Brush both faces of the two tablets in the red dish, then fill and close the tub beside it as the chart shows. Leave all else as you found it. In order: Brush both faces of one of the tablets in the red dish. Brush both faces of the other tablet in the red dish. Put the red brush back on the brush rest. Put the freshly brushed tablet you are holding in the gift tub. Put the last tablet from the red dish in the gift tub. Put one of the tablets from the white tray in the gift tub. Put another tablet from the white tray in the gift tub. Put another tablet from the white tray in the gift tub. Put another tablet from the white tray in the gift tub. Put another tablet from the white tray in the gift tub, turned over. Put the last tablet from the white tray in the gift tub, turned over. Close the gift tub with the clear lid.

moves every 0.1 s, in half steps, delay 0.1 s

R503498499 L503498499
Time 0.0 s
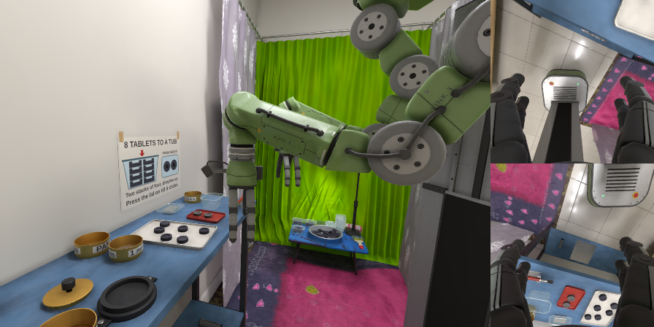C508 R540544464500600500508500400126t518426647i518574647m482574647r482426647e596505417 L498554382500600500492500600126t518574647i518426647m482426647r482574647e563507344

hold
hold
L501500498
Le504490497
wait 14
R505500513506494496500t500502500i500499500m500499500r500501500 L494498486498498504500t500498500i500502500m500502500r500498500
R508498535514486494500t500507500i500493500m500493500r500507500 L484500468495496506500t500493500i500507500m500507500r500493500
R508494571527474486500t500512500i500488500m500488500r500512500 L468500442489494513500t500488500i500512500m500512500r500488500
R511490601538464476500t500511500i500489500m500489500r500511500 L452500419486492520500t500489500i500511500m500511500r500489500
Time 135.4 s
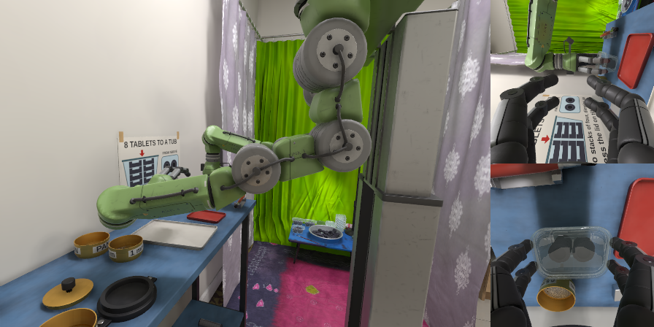C508 R465571495500600501474501403105t518439647i518559647m482560647r482439646e539518473 L450543431527500596500600500039t518527647i518473647m482473647r482527646e506519371

Rt500498500i500502500m500502500r500498500
Rt500497500i500502500m500502500r500498500
Ri500502500m500502500
Ri500503500m500502500r500498500
hold
Rm500501500
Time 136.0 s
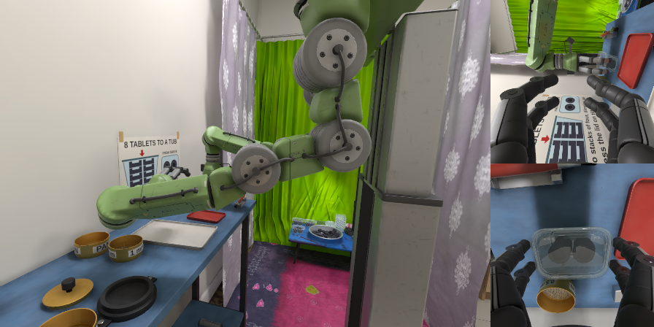C508 R465572495500600501474501403114t518435646i518564647m482564647r482435646e539518473 L450543431527500596500600500039t518527647i518473647m482473647r482527646e506519371

Rm500501500
hold
R502494501
R502490501
R503482499497500501500
R503478499t500504500i500498500m500498500r500504500
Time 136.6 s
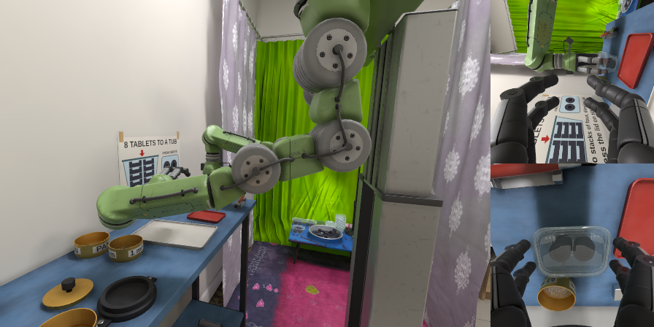C508 R465571495500600501474501403114t518435646i518564647m482565647r482435646e539518473 L450543431527500596500600500039t518527647i518473647m482473647r482527646e506519371

R502480501t500509500i500492500m500493500r500509500
R502488501500498500500t500512500i500489500m500489500r500513500
Rt500510500i500489500m500489500r500513500
Rt500507500i500490500m500489500r500506500
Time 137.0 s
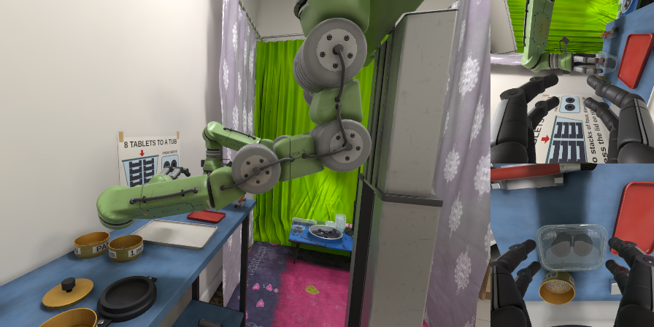C508 R465567495500600500475500403096t518444646i518556647m482557647r482445646e539516473 L450543431527500596500600500039t518527647i518473647m482473647r482527646e506519371

R501498498t500504500i500495500m500496500r500505500
Rt500504500i500496500m500496500
Rt500497500i500495500m500496500r500507500
Rt500497500i500498500m500499500r500501500
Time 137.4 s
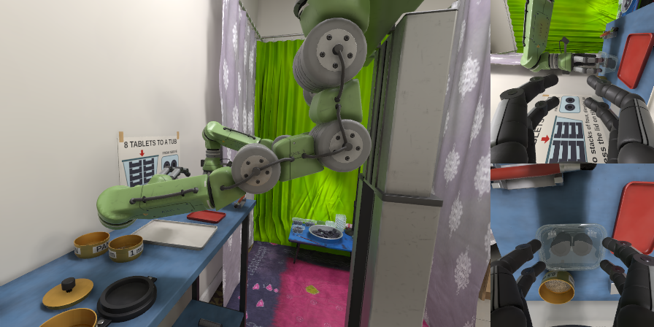C508 R465567495500600500475500403083t518450646i518549647m482550647r482451646e539516473 L450543431527500596500600500039t518527647i518473647m482473647r482527646e506519371

Rt500499500
Rt500506500i500495500m500494500r500504500
Rt500505500i500501500m500500499r500499500
Rt500503500
R502500501m500503500
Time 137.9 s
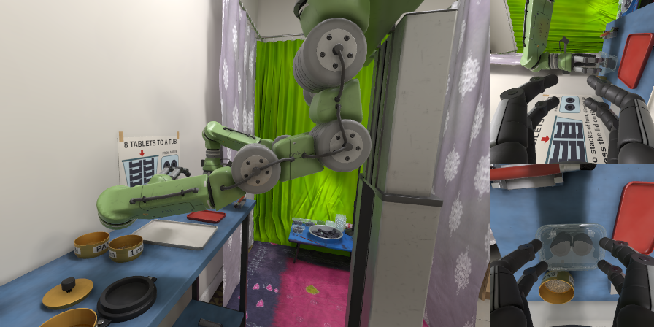C508 R465567495500600500475500403077t518452647i518545647m482545647r482455646e539516473 L450543431527500596500600500039t518527647i518473647m482473647r482527646e506519371

R502504501
R503510499
R503512499
R503512499
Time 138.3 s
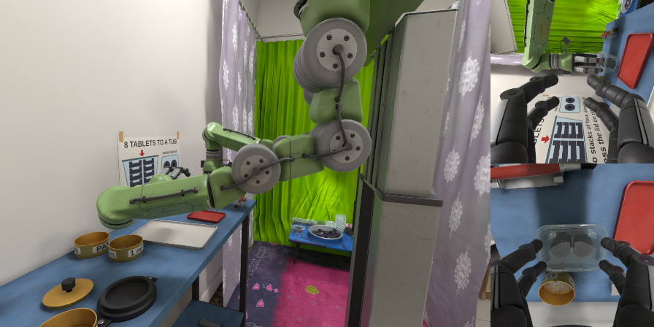C508 R465568495500600500475500403080t518452647i518548647m482548647r482452646e539516473 L450543431527500596500600500039t518527647i518473647m482473647r482527646e506519371

R503518499
R503522499
R503528499
R504530502r500500501
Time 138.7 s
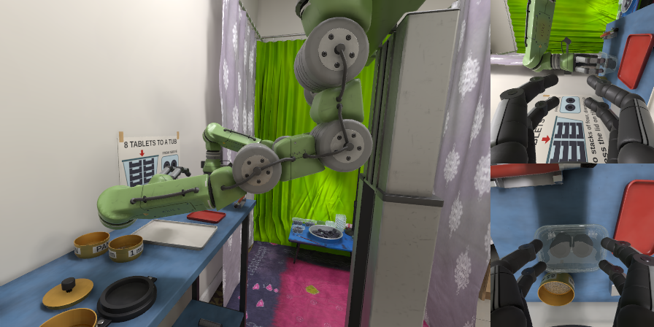C508 R465569495499600500475500403080t518452646i518548646m482548647r482452646e539517474 L450543431527500596500600500039t518527647i518473647m482473647r482527646e506519371

R504532500i500501501
R504532500
R504534500
Rr500499502
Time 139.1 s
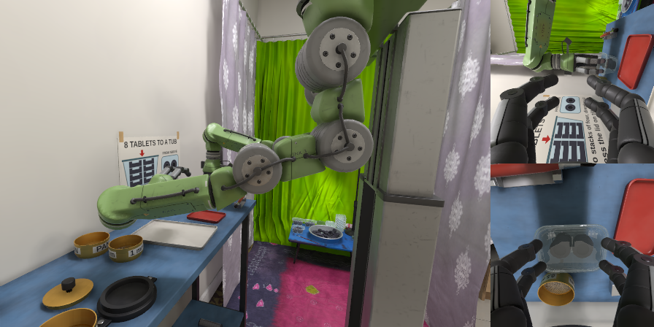C508 R465569495498600501475500403080t518452646i518548646m482548646r482452646e538517474 L450543431527500596500600500039t518527647i518473647m482473647r482527646e506519371

Rm500499500
Rt501500501
Ri500501502
R506534501497500496500
Ri500502502
R498504504500500500500
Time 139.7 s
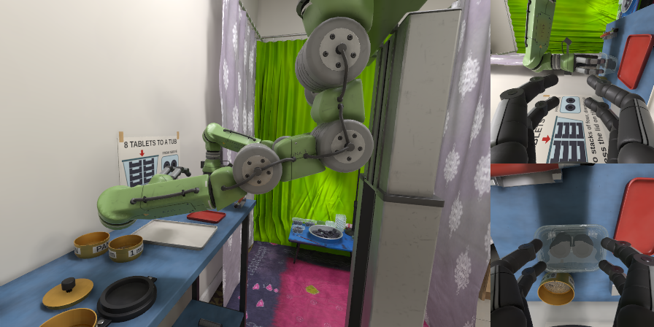C508 R464569495499600501474500403080t519452647i518548646m482548646r482452646e538517474 L450543431527500596500600500039t518527647i518473647m482473647r482527646e506519371

R502508501498500499500
R504512500496500498500
R510492498t499500499
R511470501
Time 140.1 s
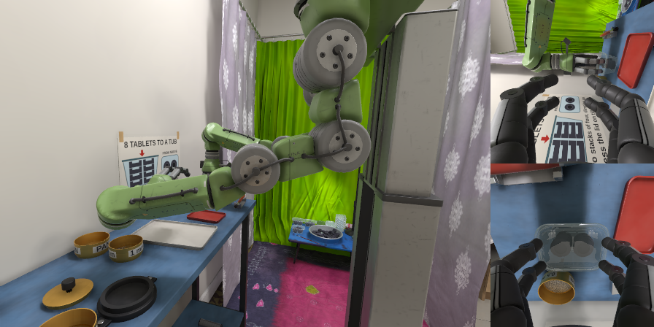C508 R464568495499600500474500403081t519452647i518549647m482548646r482452647e538516474 L449543431527500596500600500039t518527647i518473647m482473647r482527646e506519371

R508454515i500499499
R511456532500500500500r500501499
R517468557i500499499
R523478576
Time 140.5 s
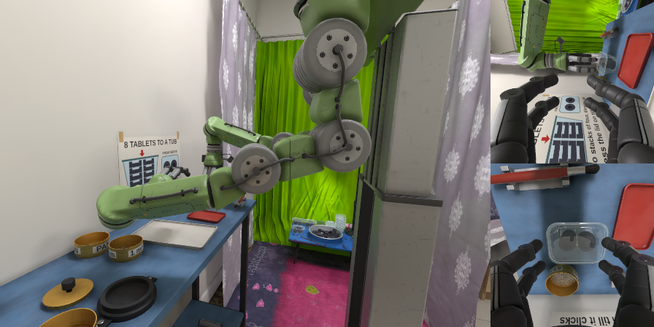C508 R466561498500600500475500403081t518452646i518549647m482548646r482451648e538513475 L450543431527500596500600500039t518527647i518473647m482473647r482527646e506519371

R526482584
R525484581
R521488563
R515492543
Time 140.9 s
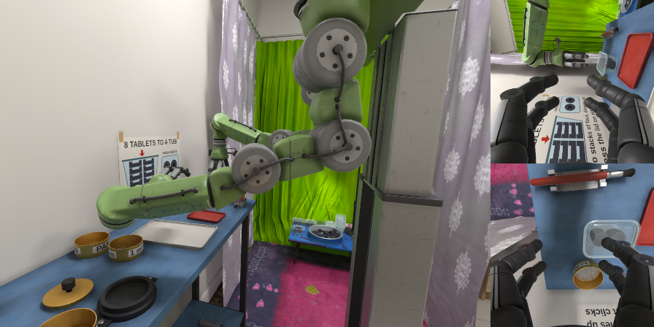C508 R471557516500600499475499403080t518452646i518548647m482548646r482452647e537510481 L450543431527500596500600500039t518527647i518473647m482473647r482527646e506519371

R508496520
hold
hold
hold
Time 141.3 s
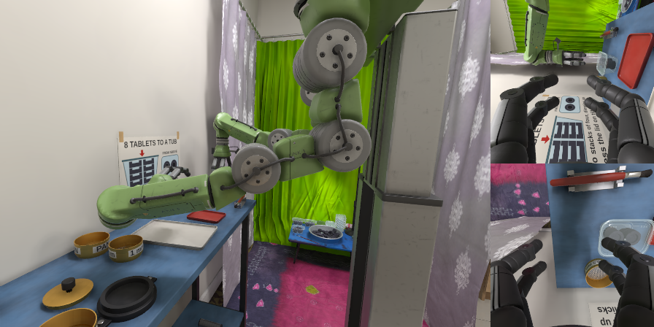C508 R472556522500600499475499403080t518452646i518548647m482548646r482452647e537510483 L450543431527500596500600500039t518527647i518473647m482473647r482527646e506519371

hold
hold
hold
hold
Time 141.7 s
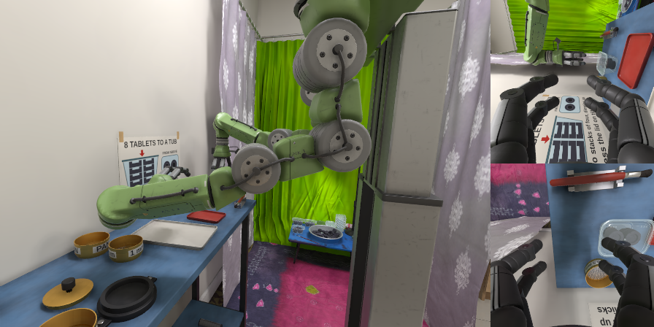C508 R472556521500600499475499403080t518452646i518548647m482548646r482452647e537510483 L450543431527500596500600500039t518527647i518473647m482473647r482527646e506519371

hold
hold
hold
hold
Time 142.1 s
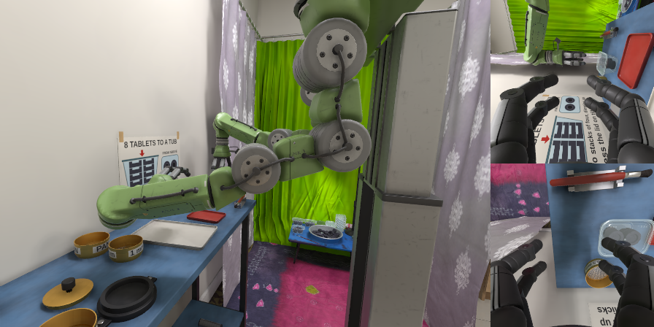C508 R472556521500600499475499403080t518452646i518548647m482548646r482452647e537510483 L450543431527500596500600500039t518527647i518473647m482473647r482527646e506519371

done
